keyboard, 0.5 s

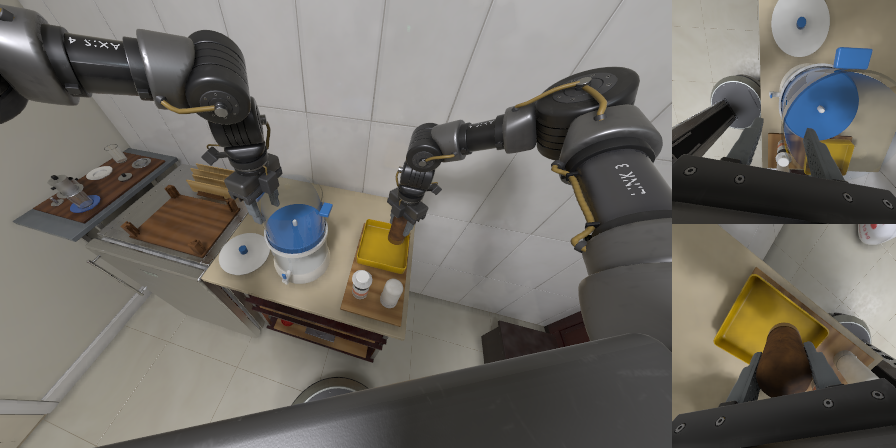R 204 565 466, 0 100 0, 55 0 -84, 50. L -163 388 370, 0 100 0, 45 0 89, 53. Base. Head -10 50. Camera 731, 0 77 64, 100 0 0

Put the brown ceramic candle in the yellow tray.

R> d4 f27 w1 x10
